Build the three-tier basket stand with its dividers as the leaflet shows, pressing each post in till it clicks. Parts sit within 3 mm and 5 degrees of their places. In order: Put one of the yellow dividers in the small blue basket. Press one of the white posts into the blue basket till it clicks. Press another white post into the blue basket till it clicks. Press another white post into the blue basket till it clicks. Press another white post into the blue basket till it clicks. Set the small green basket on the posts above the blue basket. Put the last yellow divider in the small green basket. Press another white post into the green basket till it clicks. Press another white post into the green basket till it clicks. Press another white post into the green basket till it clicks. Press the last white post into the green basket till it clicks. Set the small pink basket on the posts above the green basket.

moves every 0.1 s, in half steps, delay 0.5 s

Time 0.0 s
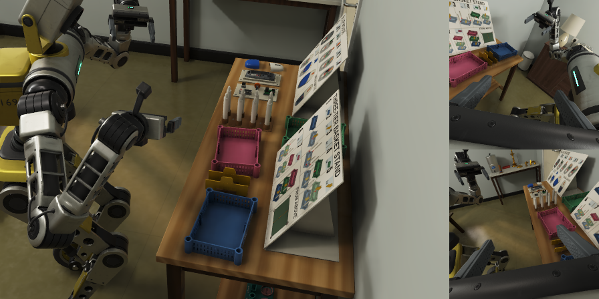C538 R468654481519541589598498480110e417691423 L439652585523537410406484469110e406698653

hold
Le482490513
Le456474532
Le439462543
Le435456542
Le438452535
Le442450530
Le445450526
Le450450521
Le458454516
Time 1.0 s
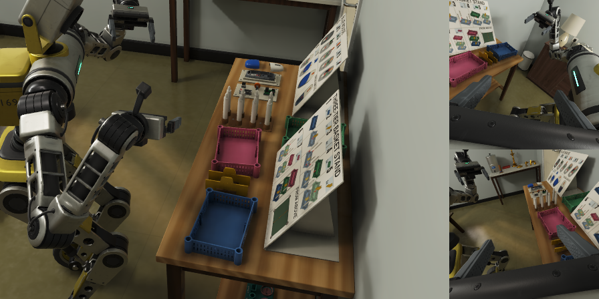C538 R468654481519541589598498480110e417691423 L439652585523537410406484469110e395691661

Le463458511
Le469462508
Le473466506
Le477472505
Le482472503
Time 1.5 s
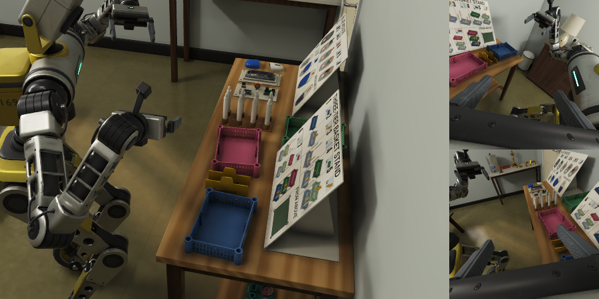C538 R468654481519541589598498480110e417691423 L439652585523537410406484469110e381677667

Le484476502
Le484480502
Le486484502
Le488484502
Le492480499
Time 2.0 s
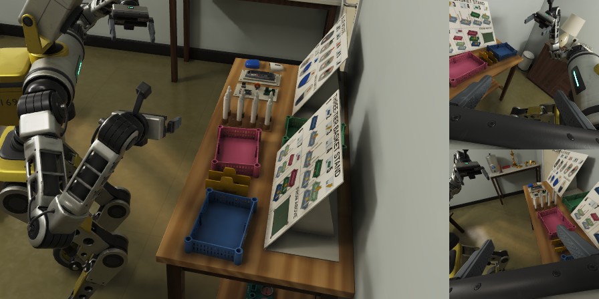C538 R468654481519541589598498480110e417691423 L439652585523537410406484469110e374668669

hold
Le490486501
hold
Le492486501
hold
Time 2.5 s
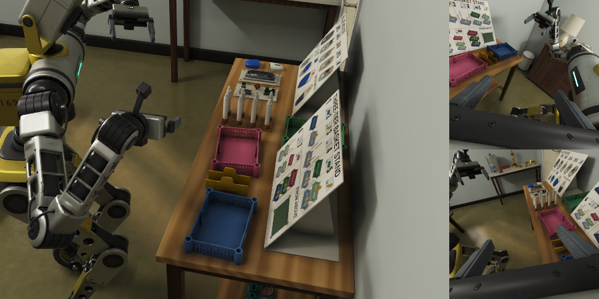C538 R468654481519541589598498480110e417691423 L439652585523537410406484469110e371663669

Le494486501
hold
hold
hold
B500500498
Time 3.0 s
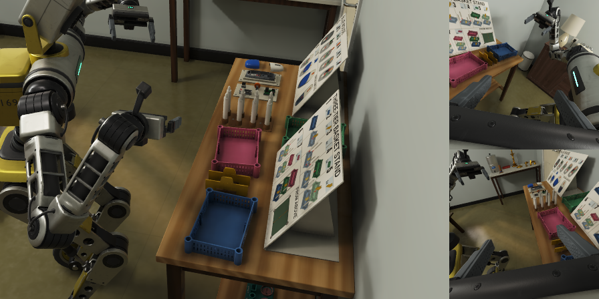C538 R468654481519541589598498480110e417691423 L439652585523537410406484469110e369660669

B500500488
B500500471
R500500498 L500500498 B500500454
B500500442
L500500498 B500500435
B500500434
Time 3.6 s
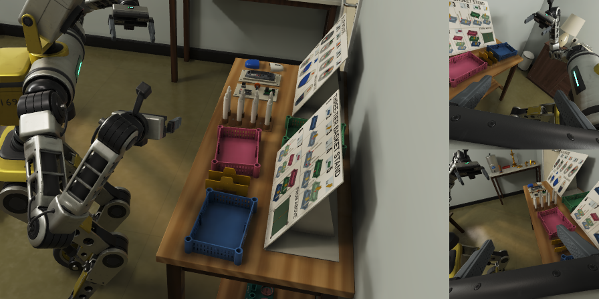C538 R468654480520541589598498479110e415691422 L439652585523537410406484469110e370659669

B500500438
R498500500 B500500448
B500500462
B500500480
R502500502 L500500502 B503500489
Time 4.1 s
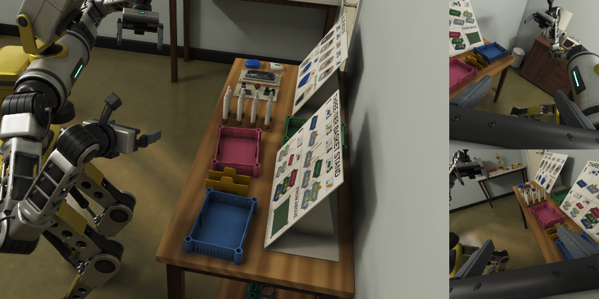C538 R455654464537541584592498461110e390691417 L446652572505537407402484488110e398659668

B510500482
B518499464
B526499448
B530498439
R500500498 L502500498 B531498438
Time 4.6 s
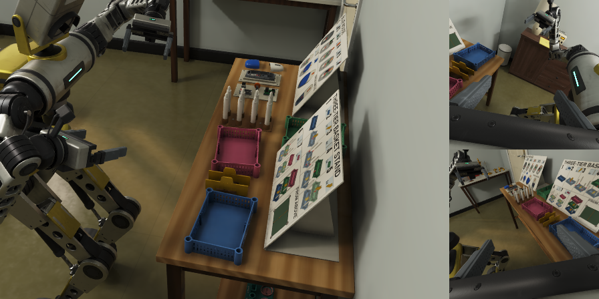C538 R443654454549540577585498448110e375691416 L450652561492537408401484503110e414659664

B528499444
B522500456
R500500502 B513500473
L498500502
R500500502 L499500504
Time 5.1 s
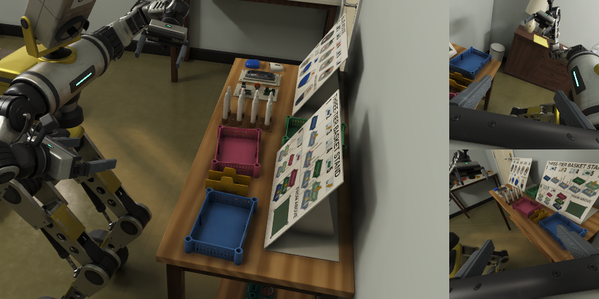C538 R439654441561541568576498435110e365691415 L465652546477537410403484519110e449659652

L499500504
hold
hold
hold
hold
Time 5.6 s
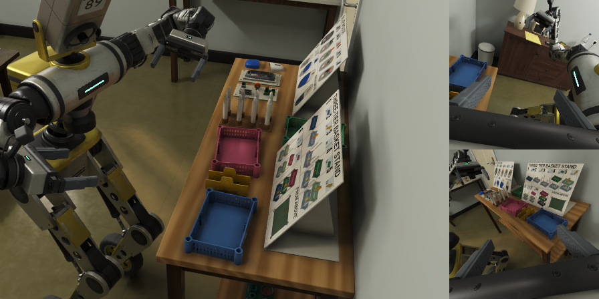C538 R436654432568540561568498427110e361691415 L473652534467537413406484529110e465659643

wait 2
L502502502500498502500
L505504503503498504500
L505506505503496504500
L505506505503496504500
L507508507505496505500e498514500
L509508507505494507500e500514498
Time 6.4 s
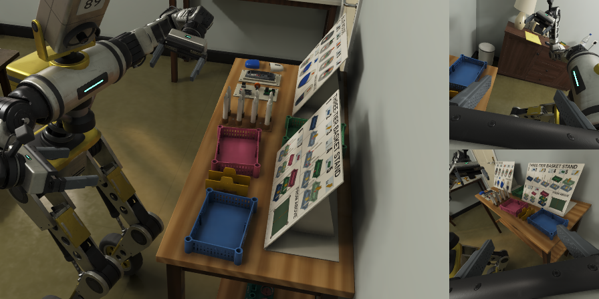C538 R436654433568541561568498427110e361691415 L473652535467537413406484529110e464659644

L509508507505494507500e498516500
L507510507505494507500e496514501
L509512509505494509500e498518498
L509514509506492511500e498526498
L509514507506492511500e501528496
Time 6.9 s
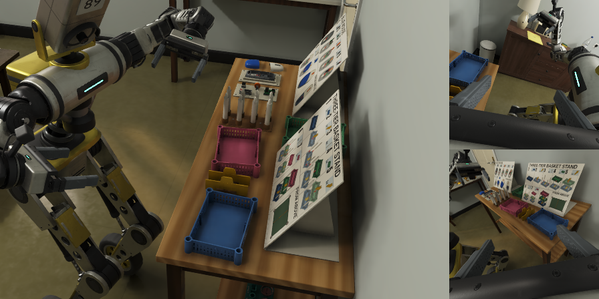C538 R436655433568541561568498427110e361691415 L474654536469538413405479525110e464662644

L507514505506494511500e501522496
L509514505506494513500e503522493
L509518505508494513500e507528491
L506518501508494513500e510530488
L504518497508496515500e512530488
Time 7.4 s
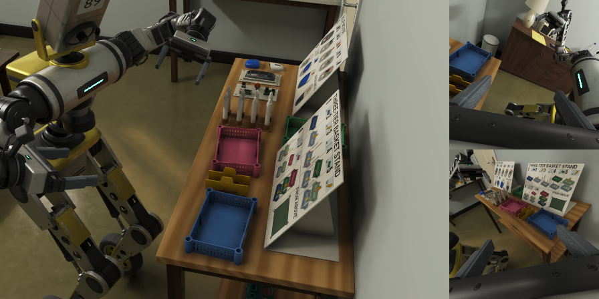C538 R436655433568541561568498427110e361691415 L476657538471540413406470518110e463667643

L503518495508496515500e516530484
L503518493508496515500e518530481
L501518492510498515500e521528479
L500520488512500514500e527526476
L500522484512500512500e528526472
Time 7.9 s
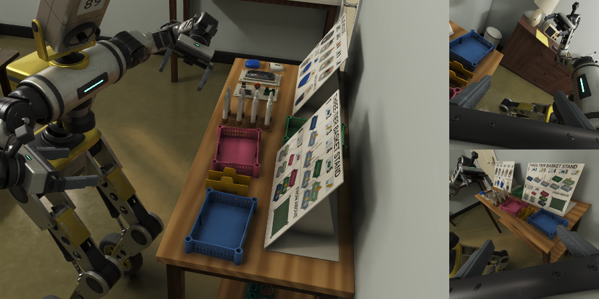C538 R436655433568541561568498427110e361691415 L478661539470542414410458510110e465674641

L501522480514498512500e532524469
L503524477518496512500e536520467
L506528473520494509500e539516462
L510530470521492507500e541514460
L511532466523490505500e542510456
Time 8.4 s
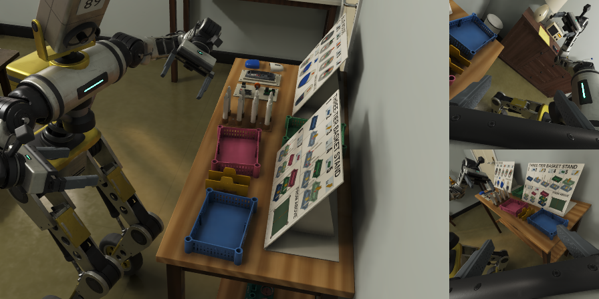C538 R436654433568541561568498427110e361691415 L479666537466545418417445504110e471682635

L515532464525486503500e544502451
L519532461526484500500e546496451
L519532461526482498500
L521528461525480494500
L521524461525480490500e543476449
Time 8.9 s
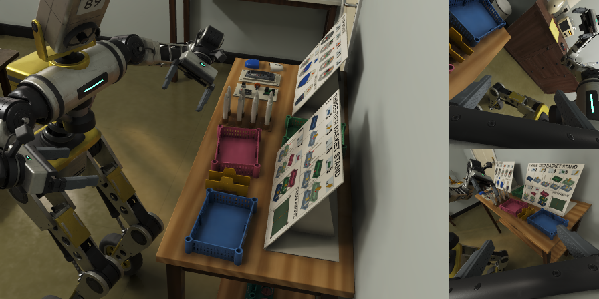C538 R436655433568541561568498427110e361691415 L480673529465556425422438490110e482686624

L523520462524480486500e542468452
L524518466522478485500e536466456
L526514470520476483500e533464459
L529510474518476481500e530460457
L529506476517476479500e529456460
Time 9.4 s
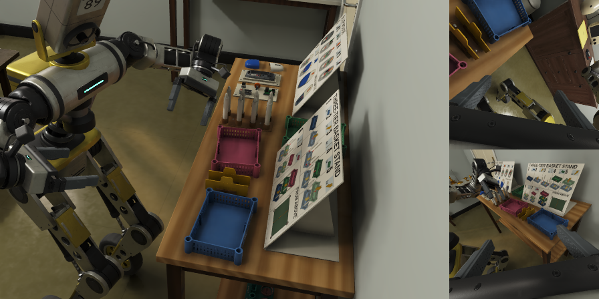C538 R436654433568541561568498427110e361691415 L485682519477573436425445464110e494683611

L529502478513476478500e523454462
L530498482511476476500e519456465
L530494486509478477500e516456469
L531492488507480477500e512456474
L531488488505480477500e510458474
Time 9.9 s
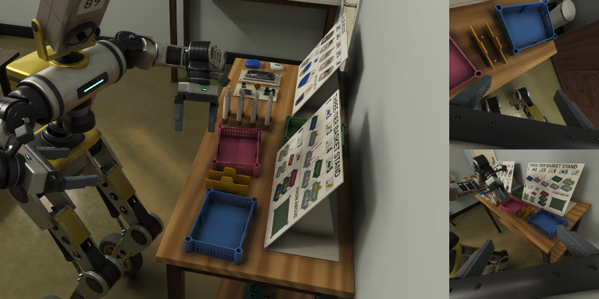C538 R436655433568541561568498427110e361691415 L492686510502586449429465439110e503673599

L529488492503480477500e507460479
L527486492501484478500e505460481
L523486495501486480500e504466485
L520488497502488484500e502472486
L518488497500488486500e500474488
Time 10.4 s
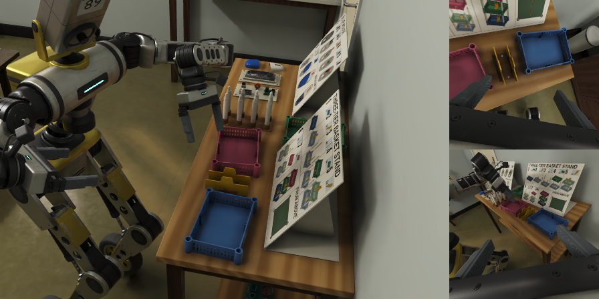C538 R436654433568541561568498427110e361691415 L500685506530587460438486423110e507661591

L516490498498490488500e501482494
L512490498499494492500e499484492
L506494499499496494500e499486496
Le500494498
L500498500
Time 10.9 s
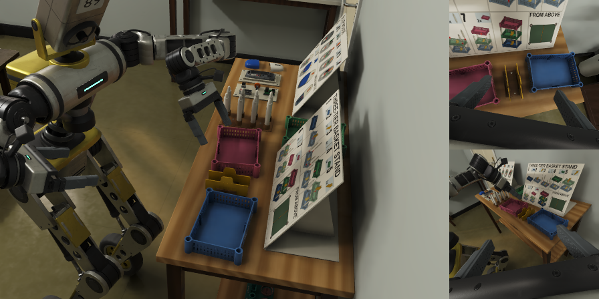C538 R436655433568541561568498427110e361692415 L507681504550580467448497415110e508652587

hold
hold
R507494491500506502493 L502510498502498500489
R513486480499512504479 L503520495502496500460
R521476465497518508500 L509540491500488500460
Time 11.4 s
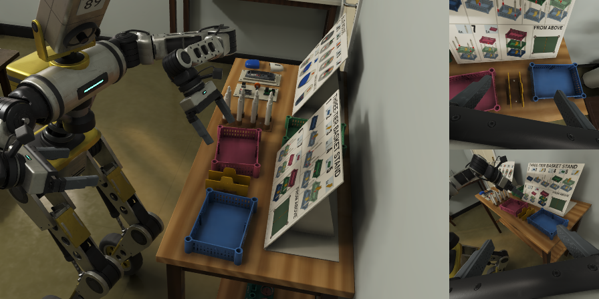C538 R436654433568541561568498427110e361691415 L509679504557576469452500412110e507650586

R528470456495524511482 L512558488500480500460
R535464447496528513500 L516568486500474500463
R538460442496530513482 L516570486500472500500
R538458440496534513500 L516570488500474500500
R538458440494534513482 L515566490500478500500
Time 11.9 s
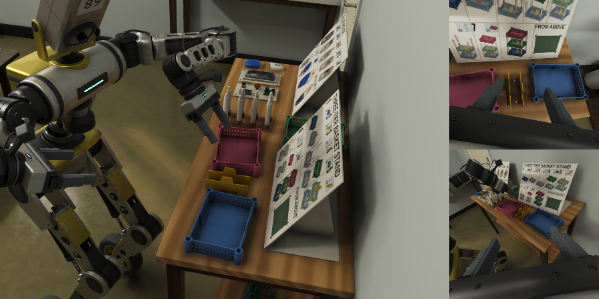C538 R439652429571543556562499422089e360686413 L510684503558577472456500410059e508652583

R536458438494534513500 L511552492500486498500
R534458439495534511487 L507534495
R533462445495530511500 L504518497500500500500
R530468453495526511493
R523476464497520507500
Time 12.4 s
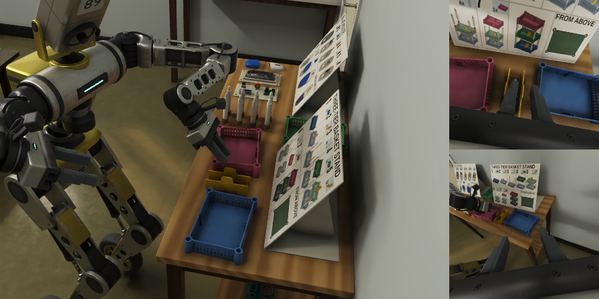C538 R448641414577555533538502408035e352657409 L514702499563577486478500402022e508661573

R515482476499514504500
R508490487
hold
hold
hold
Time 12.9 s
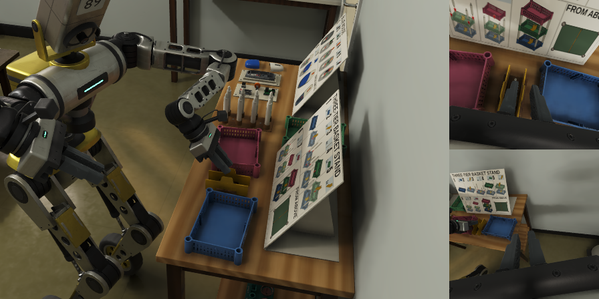C538 R456632400576564511513501401015e352626416 L515707499563576488480501402022e508664572

hold
L506510497
L512522496
L515536494
L515542494
L510544497
R500500498 L506542497498498500500e498514498
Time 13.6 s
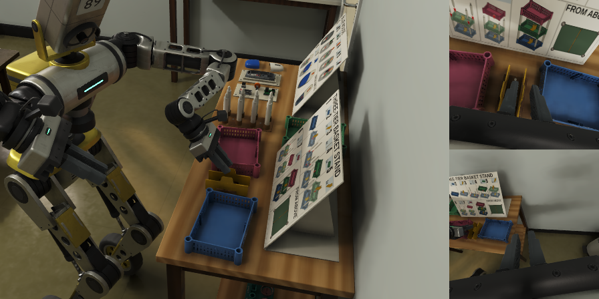C538 R457631399576564508510500401015e353623417 L515707499563576488480500402022e508664572

L504534499
L502526500500500500500
hold
L498504500
hold
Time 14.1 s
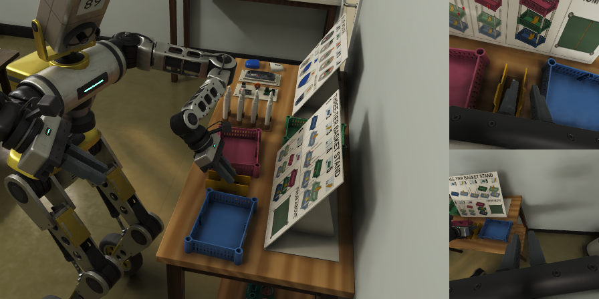C538 R457631399576564508510500401015e353623417 L518717497563577488480500402022e507669572

L500500500500500500478
hold
hold
hold
L500500500
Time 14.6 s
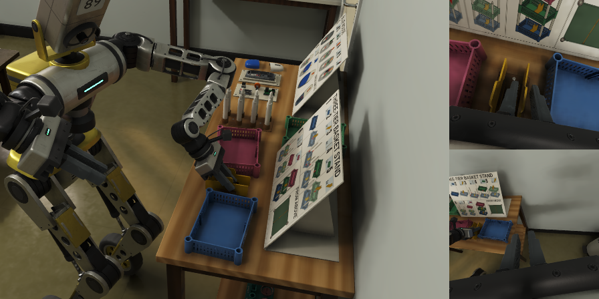C538 R457631398576564508510500401015e353623417 L519722497563577488481500402022e507670572

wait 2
L500484500
L500466498
L501450492
L499442480
L498442456500502500500
L496448432500504500500
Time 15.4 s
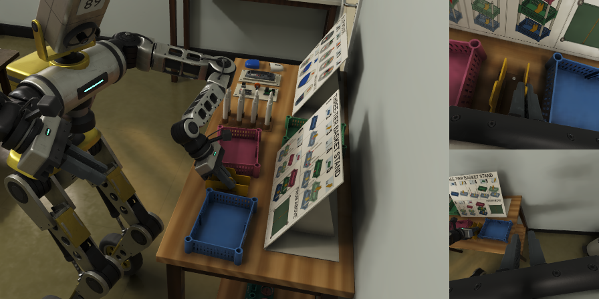C538 R457631398576564508510500401015e353623417 L519722497563577488481500402002e507670572

L496464412500506500500
L494482402500506500500
L494496402
L493506408498504498500
L496510428498504498500
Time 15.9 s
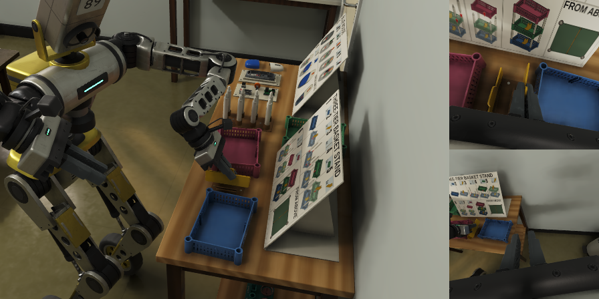C538 R457631398576564508510500401015e353623417 L519708491563577487480500402002e507664564

L499512450
L500518474
L499526490
L500520500
hold
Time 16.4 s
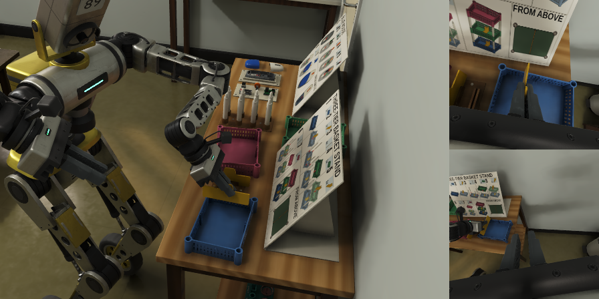C538 R457631398576564508510500401015e353623417 L517705466562577485476500403002e501663543

hold
L500500500
hold
L498502498
L496506499500502500500
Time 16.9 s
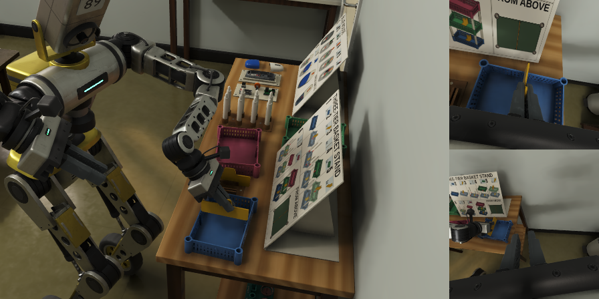C538 R457631398576564508510500401015e353623417 L517709461563576484475500403002e499665540

L498510498
L500510500
L500510500
L500512500
L500512500
L500512500
L500512500
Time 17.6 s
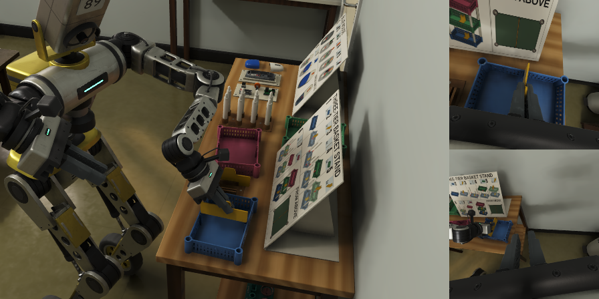C538 R457631398576564508510500401015e353623417 L516711461562576484475500403002e499666540

L500512500
L500512500
L500512500
L500510500
L500510500
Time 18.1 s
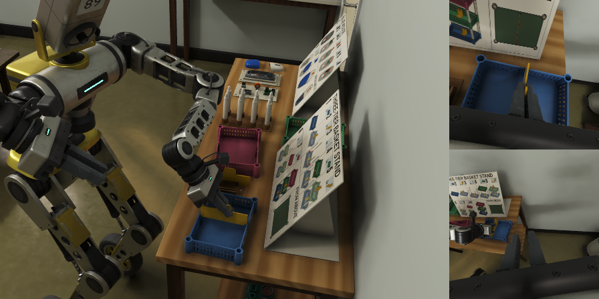C538 R457631398576564508510500401015e353623417 L516714461562576484475500403002e498668540

L500512500
L500512500
L500512500
L498512500
L498512500
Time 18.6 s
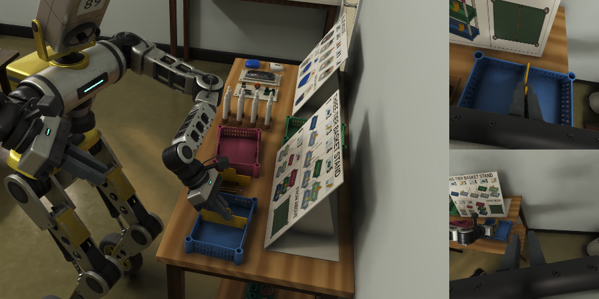C538 R457631398576564508510500401015e353623417 L516717461562576483475500403002e498669540

L500510500
L500510500
L500510500
L500508500
L500508500502500500500
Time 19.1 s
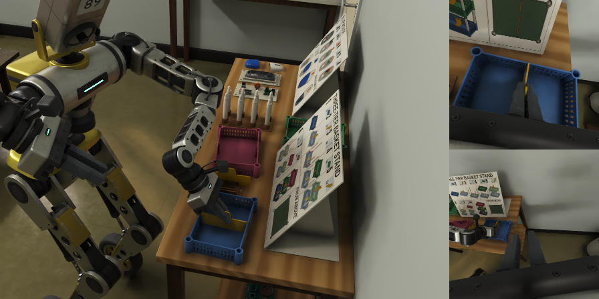C538 R457631398576564508510500401015e353623417 L516721461562576483475500403002e498671540

hold
hold
L500500500
hold
hold
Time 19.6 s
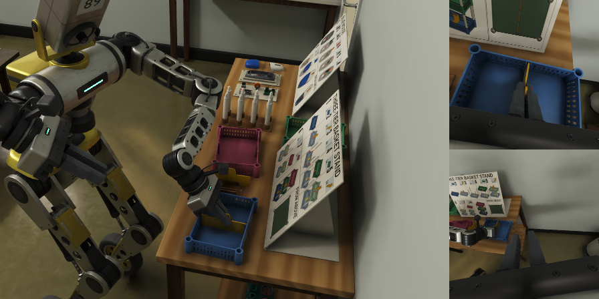C538 R457631398576564508510500401015e353623417 L516722461562577484475500403002e497671540

hold
L500502500500500500516
hold
L500504500
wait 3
L498498502
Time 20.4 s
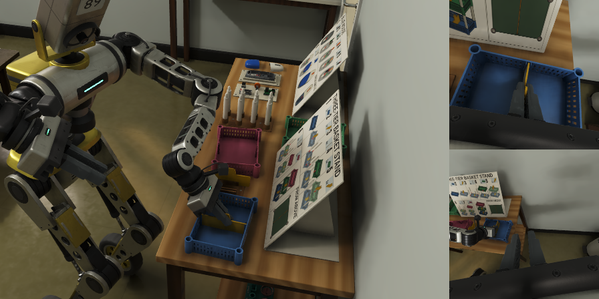C538 R457631398576564508510500401015e353623417 L516722461562577484475501403018e497671540

L490490503
L480478505
L469462508
L462450514
L459442526
L461438542500500500503e518466524
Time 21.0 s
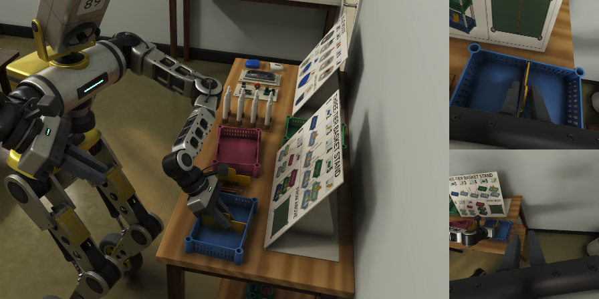C538 R457631398576564508510500401015e353623417 L516722461562577484475501403018e497671540

L476440562500500502500e526456543
L495442577500500502504e531444560
L513450589e531448576
L524458596502500502503e527462591
L532464598
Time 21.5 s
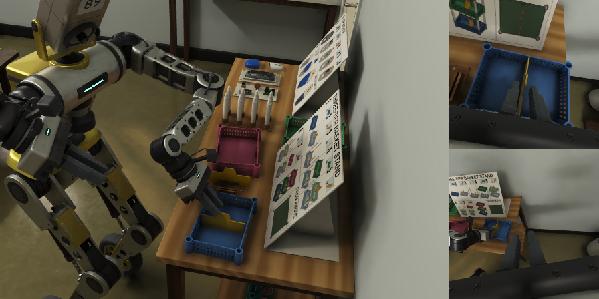C538 R457631398576564508510500401015e353623417 L507710466562576484474500403018e500665542

L536468600500500502504
L536470600
L536474600
L536476598502500502500
L534476600
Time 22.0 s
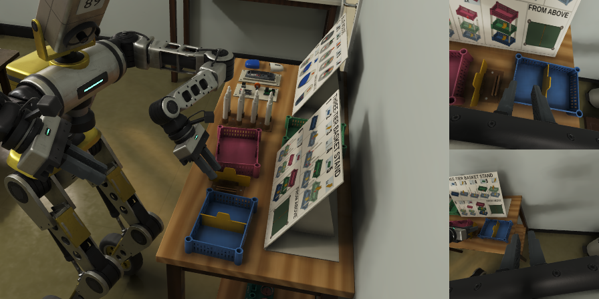C538 R457631398576564508510500401015e353623417 L508696488562577483474500404027e507654564

L533478602
L529480603e454492620
L527482603500500502500
L523484604
L517486605
